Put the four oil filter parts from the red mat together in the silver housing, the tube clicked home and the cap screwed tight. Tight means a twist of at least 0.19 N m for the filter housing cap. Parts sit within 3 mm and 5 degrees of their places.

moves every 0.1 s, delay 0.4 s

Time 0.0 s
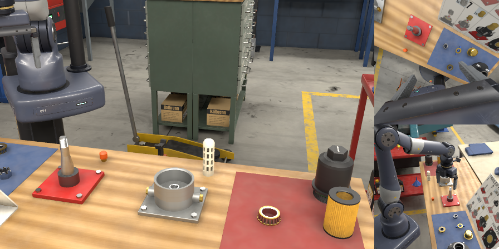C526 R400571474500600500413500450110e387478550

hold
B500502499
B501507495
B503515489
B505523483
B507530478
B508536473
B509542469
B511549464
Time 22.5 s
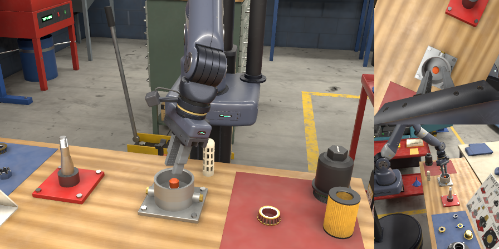C526 R495614435474596496454492588025e513497497

R500498500
hold
hold
R507496512500501500526
R515491524
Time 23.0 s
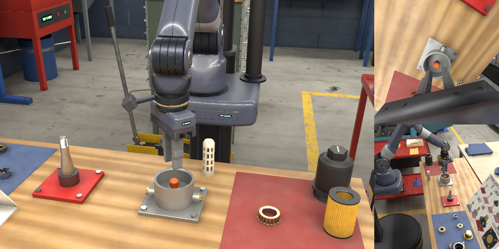C526 R495611434500600500450500586025e505497498

R522487535
R526485540
R529483543
R528485542
R524494537
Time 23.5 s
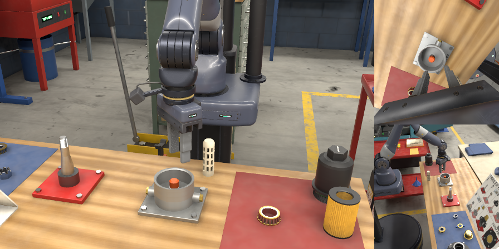C526 R499608441500600500451500587044e507494502

R518503529
R510510517
R505513507
R501509501
hold
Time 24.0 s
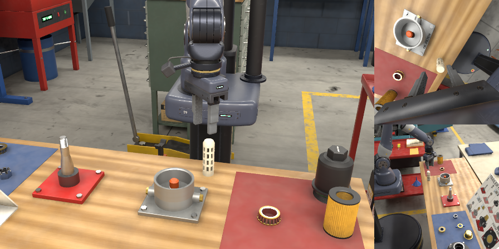C526 R514603462500600499450501587051e514483520

hold
hold
hold
R499509500
R499519500
R500526500
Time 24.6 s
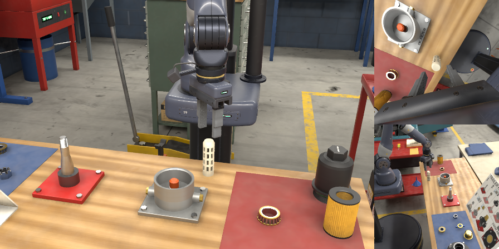C526 R516607465500600500451500587051e515484520

R500527501500500501500
R499522501
R499514500
R500507501
R500502501
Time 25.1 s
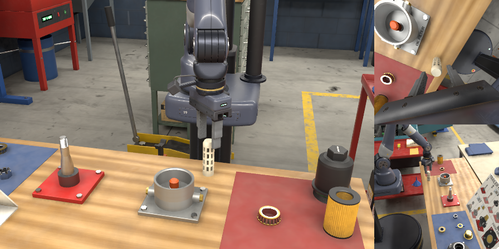C526 R516616465500600500451500587051e515486514

hold
R499499500500499500460
R499499500500499500460
R500499501500500500460
R500500501500501500461
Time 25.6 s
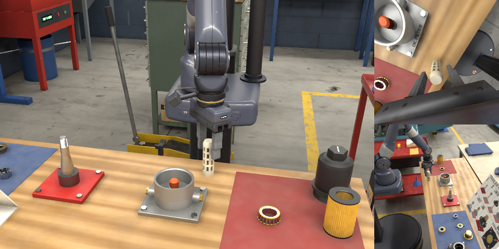C526 R516621465499600500451500587051e515489508

hold
hold
hold
hold
R499490501
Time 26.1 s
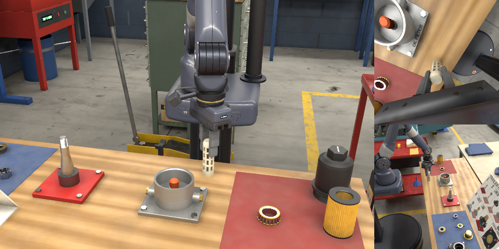C526 R516621465499600500451500587027e515489508

R499479500
R497468497
R494463492500500499500
R487466481
R479473471
R475480464
R474485462
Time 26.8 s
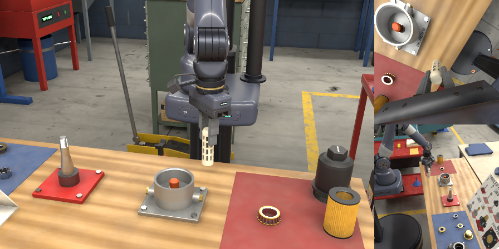C526 R515611463499600500450500587027e515486514

R474487462
R476489465
R480498471
R485509480
R492513490
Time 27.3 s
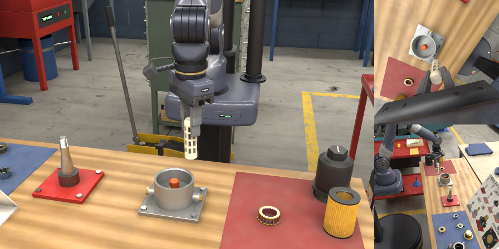C526 R504599448500600500451500587027e511487513

R497511497
R500506500
R500502500
hold
hold
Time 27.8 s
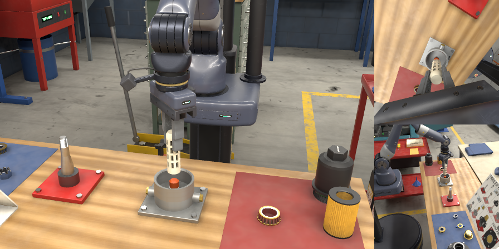C526 R495601434500600500450500587027e506493503

hold
R500503501
R501508501500500501500
R501512501
R500513501
R499514501
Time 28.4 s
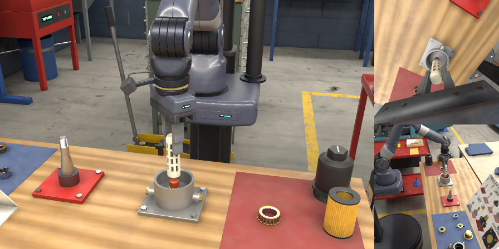C526 R495602434500600500450500587027e506494502

R499513501
R500517501
R500520501
R499509501
R499504501
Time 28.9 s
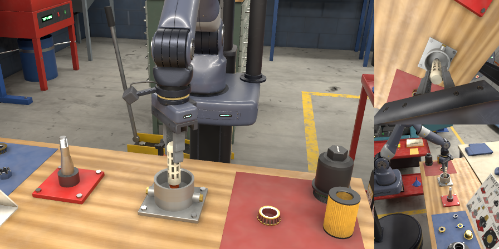C526 R495607434499600501451499587027e506496499

R500506501
R500507501
R500508501
R500509500
hold
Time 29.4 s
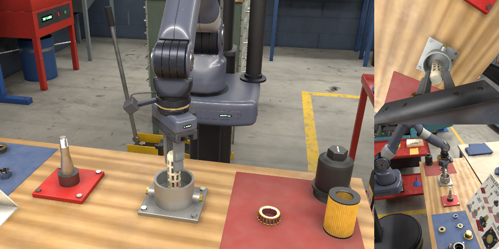C526 R495612434499600500450500587027e505498497

hold
R500506500
R500502501
R500500501
R500498500
hold
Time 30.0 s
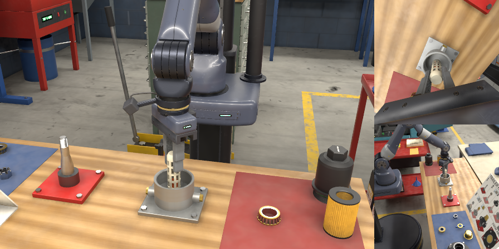C526 R495613434499600500451500587027e505498496

hold
R500498501
R500498501500499500515
hold
hold
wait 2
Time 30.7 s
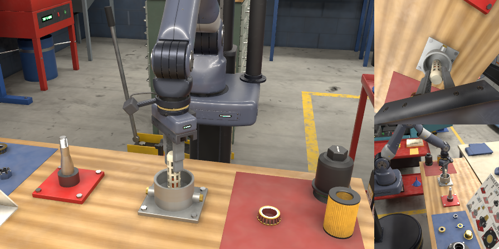C526 R495613434500600500451500587027e505498497

hold
R499489501
R500477501500500500540
R503465500
R509460499
R524468494
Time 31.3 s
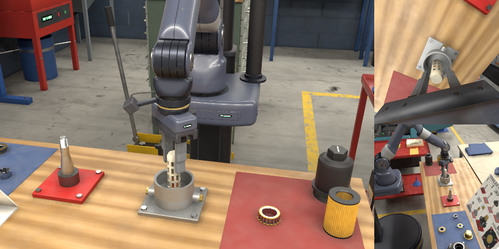C526 R495612434500600500450500587042e506497497

R539483490
R548496487
R549502487
R550505487
R549505487
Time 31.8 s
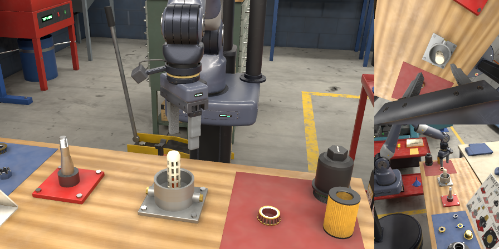C526 R500596433499600500450500587070e509492504

R550505487
R550505486
R550505486
R549505487
R550504487
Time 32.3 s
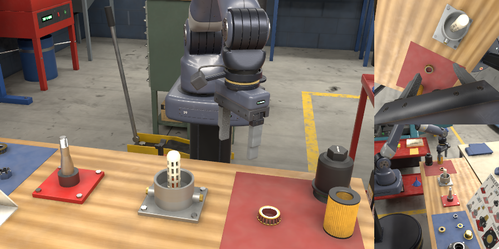C526 R530597424499600500450499587082e520496499

R550504487
R549505487
R545506488
R535512491
R525518494
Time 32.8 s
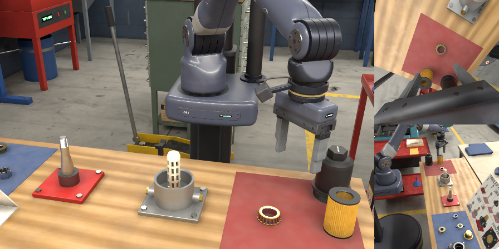C526 R558600417499600500450499587082e533505491

R513518497
R504513499
R500506501
hold
hold
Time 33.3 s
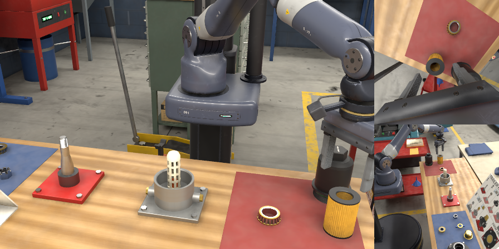C526 R578607411499600500450499587082e545517484

R499499501
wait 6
R499508501500500499500
R499517500
R499524500
R500524500
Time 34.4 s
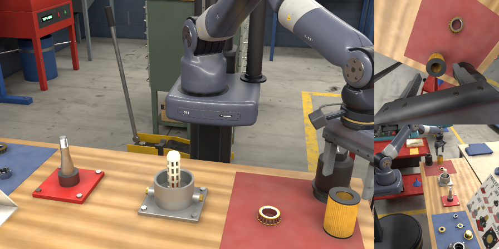C526 R578609411499600500450500587082e546519483

R500520501
R500512501
R499505502
R499501502
hold
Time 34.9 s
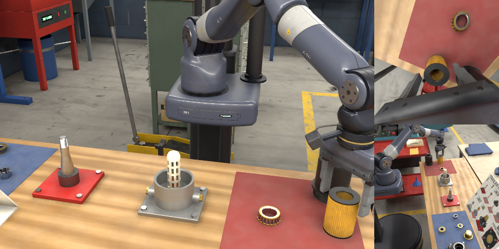C526 R578620411500600500450500587082e547523481

R500499501500500499460
R499499501500500499460
R499499501500500500460
R499499501500500500460
R500499501500500500460
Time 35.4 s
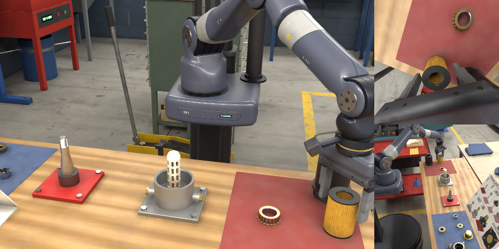C526 R579623411500600500450500587081e547525480

R499499501500500500490
R499499501499500500490
R499499501499500500490
R499499501500500500500
hold
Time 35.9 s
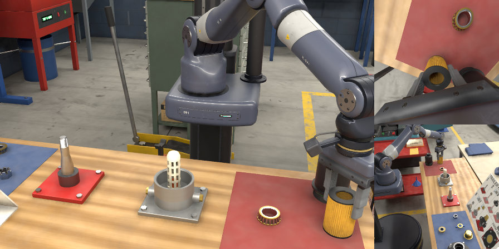C526 R579623411501600500450500587057e547525480

hold
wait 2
R500488501
R499476501
R494465503
R486459505
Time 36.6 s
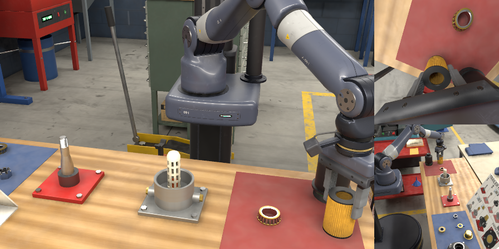C526 R578623411501600500450500587057e547525480

R472463509
R459472512
R453480514
R451482515
R450484515
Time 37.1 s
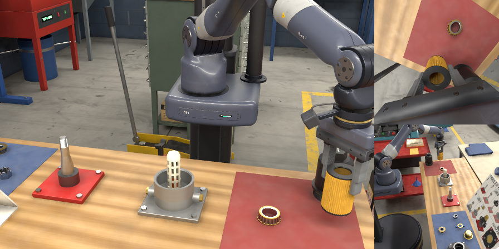C526 R574607412501600500450501586057e544517484

R450484515
R451484515
R451484515500500501500
R451484515
R450484515
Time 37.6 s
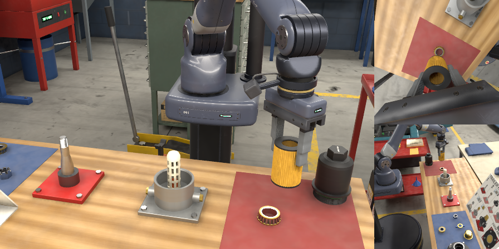C526 R549597419501600500450501587057e531502493

R451484515
R451484515
R452485514
R453487514
R461496512
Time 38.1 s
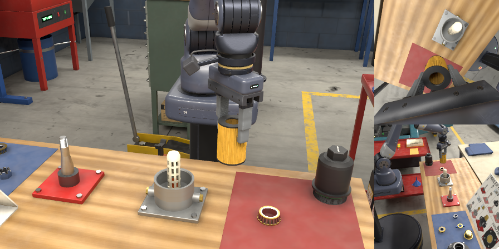C526 R522589427501600500450500587057e518493502

R471505509
R484511505
R494512502
R499507501
R500502501
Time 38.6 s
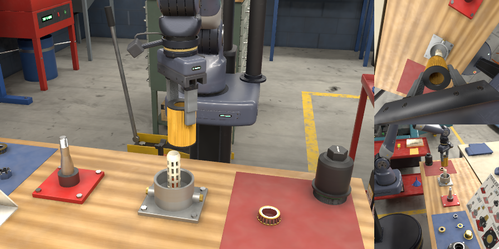C526 R498584433501600500450500587057e509489509

hold
hold
hold
hold
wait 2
R500500501
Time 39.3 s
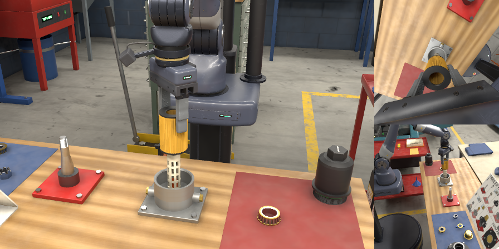C526 R496588434500600500450500587057e507490508

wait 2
R500499501
hold
R499502501
R499506500
R499511500500500499500
R500515501
R499521501
R500526501
R500530501
R500530500
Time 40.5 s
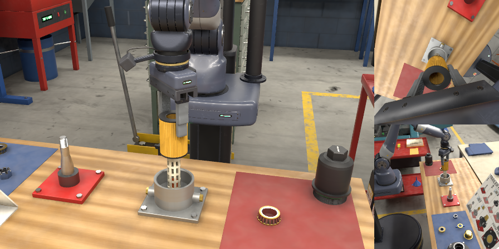C526 R496591434501600500450500587057e507490507

R500527500
R500522501
R500517501
R500511501
R500506501
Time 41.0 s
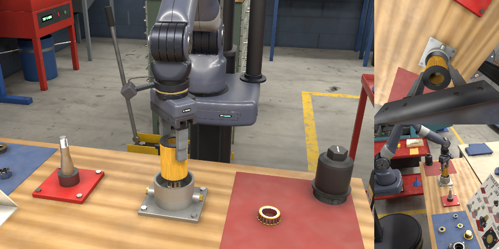C526 R495606434501600500450500587057e506495500

R500503501
hold
hold
R499500500
R499499500500500500515
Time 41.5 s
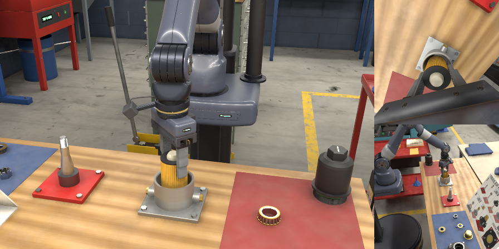C526 R495614434501600500450500587057e505498496

hold
R500498501
hold
R500499501
hold
hold
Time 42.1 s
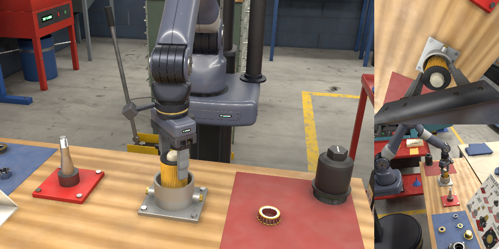C526 R495614434501600501450500587070e505499496

R500488501500495500500
R500475501500490500528
R501465501500485500500
R503461502500482500500
R514464502500481500500
R526472503500481500500
R535484503500481500500
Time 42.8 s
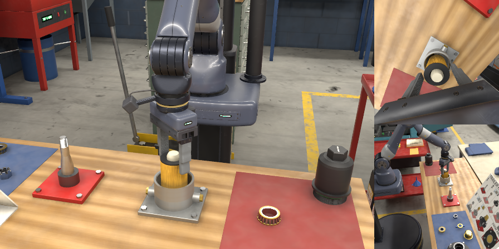C526 R495609434501600500444500583072e505496498

R539494503500481500500
R541498503500481500500
R542499503500481500500
R543499504500481500500
R542500504500481499500
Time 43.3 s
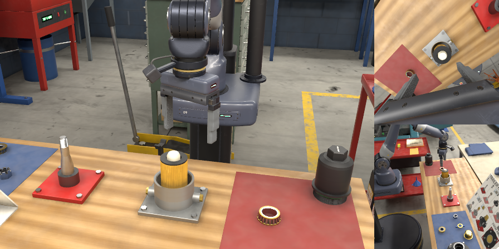C526 R506593435500600500418500558100e511490507

R541499503500481499500
R542499503500481500500
R543499503500481500500
R542499503500482499500
R541499503500482499500
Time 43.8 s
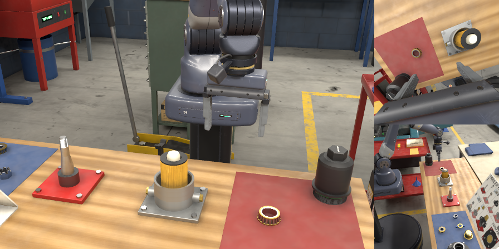C526 R529593436500600500403500525100e520490508

R542499503499481500500
R541499503499481500500
R541498504500481499500
R541498504500481499500
R541500503500481500500
